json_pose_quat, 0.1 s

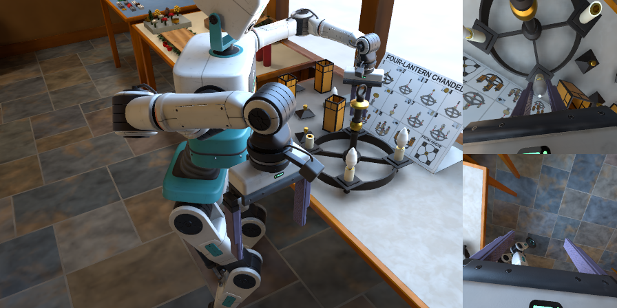R 234 -619 1145, 0 0 -100, -77 -64 0, 128. L 506 220 914, 0 0 -100, -98 19 0, 33. Base. Camera 264 -1138 1701, -14 80 -59, 99 13 -5
{"right": {"position": [0.234, -0.619, 1.145], "rotation": [0.000, -0.906, 0.423, 0.000], "gripper": 0.128}, "left": {"position": [0.506, 0.220, 0.914], "rotation": [0.000, -0.638, 0.770, -0.001], "gripper": 0.033}, "base": [0.000, 0.000, 0.000]}

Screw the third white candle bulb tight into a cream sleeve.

{"left": {"rotation": [0.003, -0.429, 0.903, 0.001], "gripper": 0.023}}
